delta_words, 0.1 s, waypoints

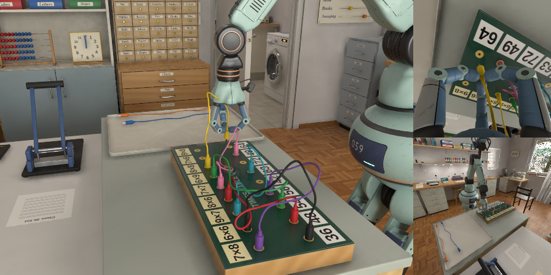R 55 344 911, -1 100 1, 19 1 -98, 9, tips 0 -14 130, 12 6 130, -10 5 130. Base. Camera 436, 0 37 93, 100 0 0

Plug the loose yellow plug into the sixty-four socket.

R right 10 down 7 away 8 tipaway 0 close 9t500502499i497499499m505498496 B500500500
